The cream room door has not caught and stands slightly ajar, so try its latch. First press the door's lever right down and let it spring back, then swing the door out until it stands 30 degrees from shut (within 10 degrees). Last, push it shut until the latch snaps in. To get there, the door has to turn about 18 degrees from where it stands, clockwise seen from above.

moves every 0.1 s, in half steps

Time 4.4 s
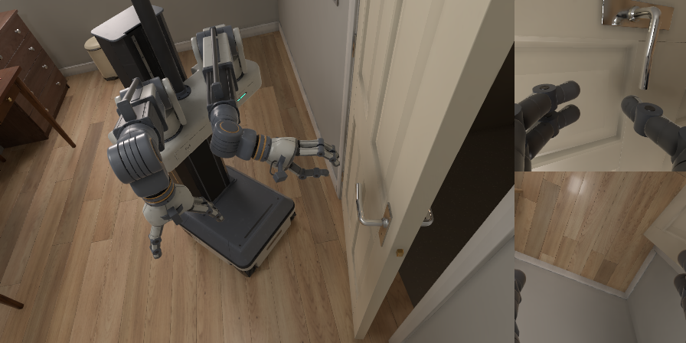C551 R439648329500600500582500557126t500425646i512574647m488574647e430595351 L518648366591541490459591502035t500527645i512475646m488475646e459626397

R499538501e499542501 L500538503e500542500
R500542503e499546501 L500542503e500544500
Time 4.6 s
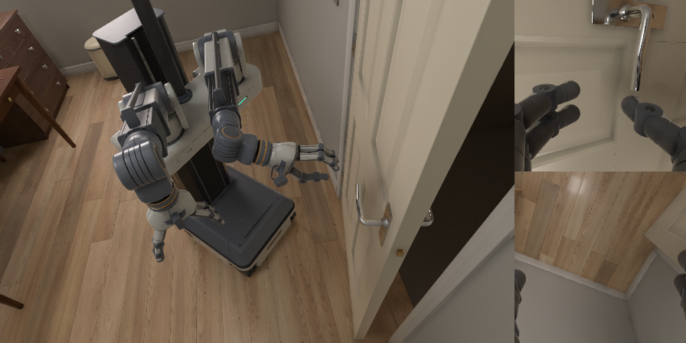C551 R439652329500600500582500557126t500425646i512574647m488574647e430599351 L518653366591541490459591502035t500527645i512475646m488475646e460630397

R500544503e500548503 L500544503e500546500
R500544503e499548501 L499544501e500546500
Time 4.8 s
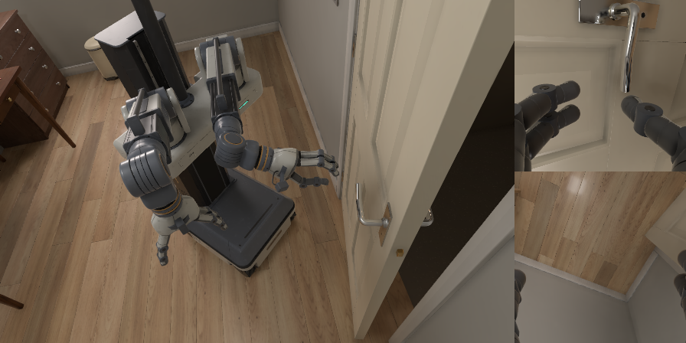C551 R439657329500600500582500557126t500425646i512574647m488574647e430604351 L518658367591541490459591502035t500527645i512475646m488475646e460635397

R499542504e499546501 L499542501e500544500
R500540503e499544501 L499542501e500544500
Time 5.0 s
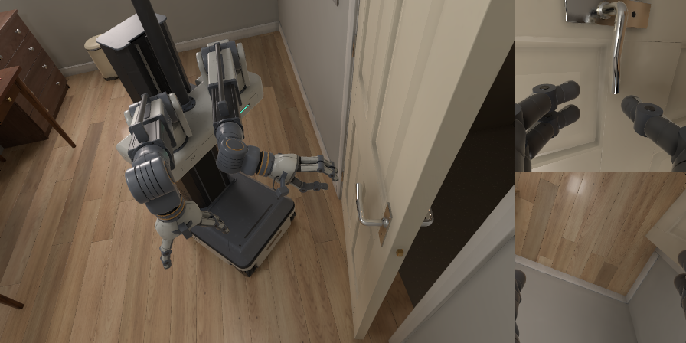C551 R439662329500600500582500557126t500425646i512574647m488574647e430609351 L518662366591541490459591502035t500527645i512475646m488475646e459640397

R500534503e500538500 L500534503e500538500
R500522503e500528500 L500522503e501526499
